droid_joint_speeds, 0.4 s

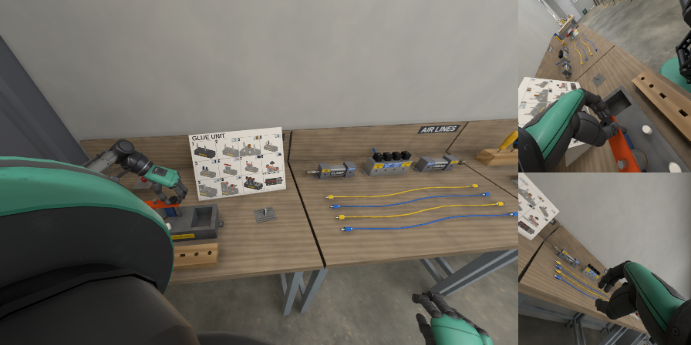R joints 20 74 -79 131 -66 -54 109, 365 -169 184, 70 11 -71, 65 31 69, 19, tips 15 30 124, 24 64 125, 6 64 125, -10 40 66, -22 39 59. L joints -34 57 39 82 100 -82 -85, 276 557 163, 0 0 -100, -60 80 0, 19, tips 28 -31 123, 23 -65 125, 5 -65 125, -10 -40 61, -21 -40 55. Torso joints 417. Base. Head 34 40. Camera 73 47 667, 63 44 -64, 56 -83 0

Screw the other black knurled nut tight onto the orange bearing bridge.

[0.00, 0.00, 0.00, -0.01, 0.00, 0.01, 0.01, 0.79, 0.000, 0.000, 0.000, 0.000, 0.000, 0.000, 0.000, 0.000, 0.000, 0.000, 0.000, 0.000, 0.000, 0.000, 0.000, -0.17, -0.27, 0.24, 0.34, -0.26, 0.33, 0.68, 0.72, -0.006, 0.006, 0.000, -0.001, -0.003, 0.000, 0.000, -0.003, 0.000, 0.000, 0.000, 0.000, 0.000, 0.000, 0.000, 0.000, 0.000, 0.000, 0.000, 0.00, 0.00]
